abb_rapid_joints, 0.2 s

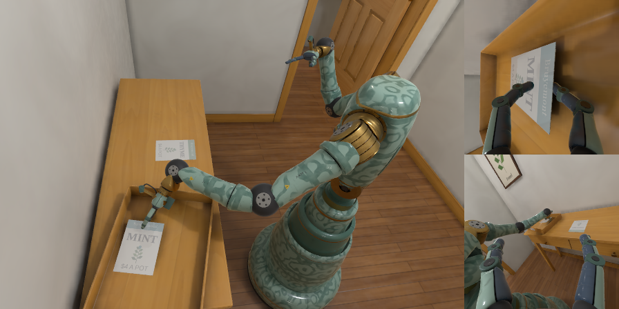R joints 34 22 13 123 107 -89 85, 344 -106 286, 11 99 -7, 92 -13 -36, 83, tips 0 -50 96, 0 49 97. L joints 37 50 -16 62 2 -83 104, 403 574 30, -1 76 -65, 38 -59 -71, 18, tips 0 15 96, 0 -14 97. Torso joints 330. Camera 34 823 779, 33 -61 -72, -80 -58 12
T_ROB_R: MoveAbsJ [34.1,21.6,12.7,123.0,107.3,-89.1,84.9], vmax, fine, tool0;
T_ROB_R: g_MoveTo 83.2;
T_ROB_R: Set_thumb [0.0,-49.5,96.5];
T_ROB_R: Set_index [0.0,49.0,96.9];
T_ROB_L: MoveAbsJ [37.1,50.3,-16.5,62.2,1.9,-82.5,104.2], vmax, fine, tool0;
T_ROB_L: g_MoveTo 17.8;
T_ROB_L: Set_thumb [0.0,14.7,96.2];
T_ROB_L: Set_index [0.0,-14.0,96.7];
Set_torso [329.5];

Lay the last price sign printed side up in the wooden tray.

T_ROB_L: MoveAbsJ [37.0,50.3,-16.4,62.4,1.9,-82.6,104.3], vmax, fine, tool0;
T_ROB_L: g_MoveTo 19.5;
T_ROB_L: Set_thumb [0.0,15.3,96.5];
T_ROB_L: Set_index [0.0,-15.1,96.6];
